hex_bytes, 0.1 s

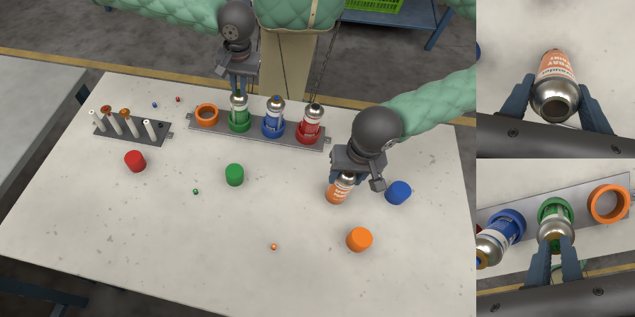R -14 602 606, 0 100 -1, -97 0 24, 13. L 253 661 345, 0 100 0, -100 0 9, 53. Base. Camera 764, -2 85 53, 100 3 0

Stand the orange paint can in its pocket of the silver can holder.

80B7FF7BA7FF811800B9480481278A800800800A23800800800
